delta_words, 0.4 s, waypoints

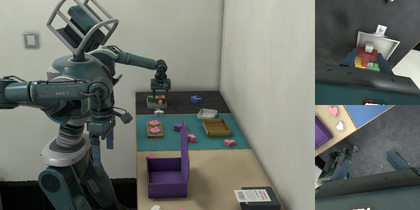R -162 628 1230, 0 100 0, -21 0 -98, 110. L 18 886 2428, -1 98 21, -100 0 -6, 58. Base. Camera 929, 0 36 93, 100 0 0

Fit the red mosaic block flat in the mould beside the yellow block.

R right 0 L down 7 near 1 tipaway 0 close 10 B500500500
